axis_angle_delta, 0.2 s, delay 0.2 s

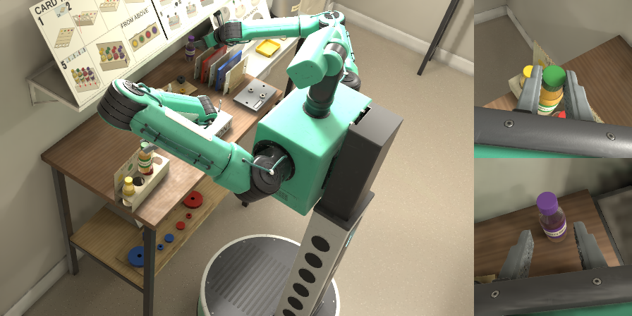R 754 -414 121, 76 -7 -65, -9 -100 0, 46. L 457 253 226, 49 66 -57, 81 -59 1, 24. Base. Camera -318 1137 1459, 32 -61 -73, -81 -57 13

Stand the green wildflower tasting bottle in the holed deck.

right position: 0.0 0.0 0.0
left position: 0.1 1.2 -4.3; rotation: 0.03 0.04 1.00 2.0; gripper: 0.0
base: 0.0 0.0 0.0
